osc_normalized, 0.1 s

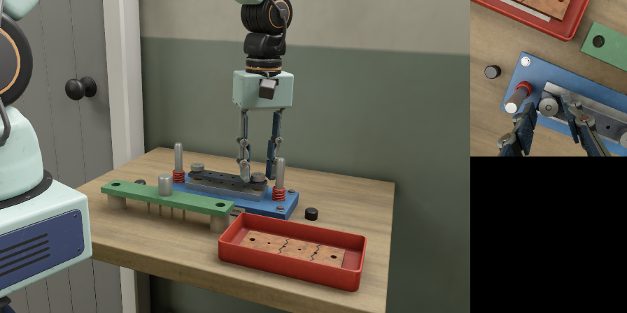R 484 -60 81, 0 0 -100, -83 56 0, 39. Base. Camera -134 -499 355, 74 59 -31, 63 -77 3

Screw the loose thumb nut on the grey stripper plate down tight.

[-0.004, -0.001, -0.001, 0.000, 0.003, 0.332, 0.44, 0.000, 0.000, 0.000]
